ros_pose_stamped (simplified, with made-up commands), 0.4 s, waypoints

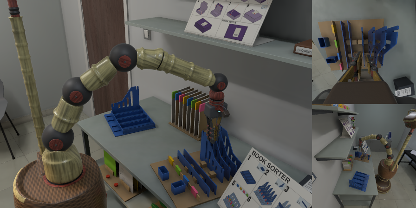R 698 -193 201, 1 0 -100, 100 -7 1, 15. Base. Camera -27 -1064 917, 40 81 -44, 90 -44 -1
pose: {position: {x: 0.6984, y: -0.1926, z: 0.2015}, orientation: {x: 0.732, y: 0.681, z: 0.003, w: 0.004}}
gripper: {position: 0.0150}
base: {forward: 0.0000, left: 0.0000, turn_left: 0.000}

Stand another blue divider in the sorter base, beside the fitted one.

pose: {position: {x: 0.6978, y: -0.1923, z: 0.1213}, orientation: {x: 0.731, y: 0.683, z: 0.002, w: 0.002}}
base: {forward: 0.0000, left: -0.0002, turn_left: 0.000}
